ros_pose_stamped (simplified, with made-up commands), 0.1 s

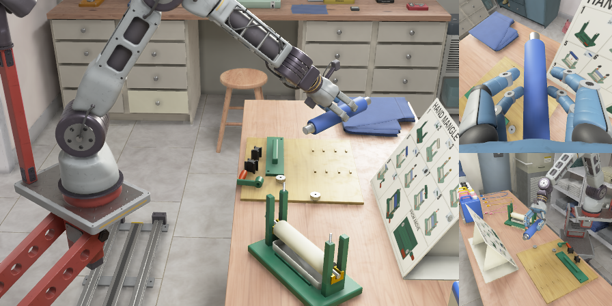R 831 -451 262, 71 -20 -67, -29 -96 -3, 50, tips 19 -33 146, 18 34 147, -18 27 146, -18 -28 147. Base. Camera -551 -1165 947, 68 55 -47, 63 -78 -1
pose: {position: {x: 0.8307, y: -0.4506, z: 0.2625}, orientation: {x: 0.904, y: -0.141, z: 0.401, w: 0.048}}
gripper: {position: 0.0504}
thumb: {thumb_x: 0.0186, thumb_y: -0.0328, thumb_z: 0.1463}
index: {index_x: 0.0184, index_y: 0.0336, index_z: 0.1465}
middle: {middle_x: -0.0184, middle_y: 0.0269, middle_z: 0.1465}
ring: {ring_x: -0.0184, ring_y: -0.0276, ring_z: 0.1468}
base: {forward: 0.0000, left: 0.0000, turn_left: 0.000}

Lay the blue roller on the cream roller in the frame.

pose: {position: {x: 0.7935, y: -0.4642, z: 0.2628}, orientation: {x: 0.892, y: -0.215, z: 0.391, w: 0.072}}
gripper: {position: 0.0512}
index: {index_x: 0.0184, index_y: 0.0343, index_z: 0.1466}
middle: {middle_x: -0.0184, middle_y: 0.0093, middle_z: 0.1407}
ring: {ring_x: -0.0184, ring_y: -0.0098, ring_z: 0.1411}
base: {forward: 0.0000, left: 0.0001, turn_left: 0.000}
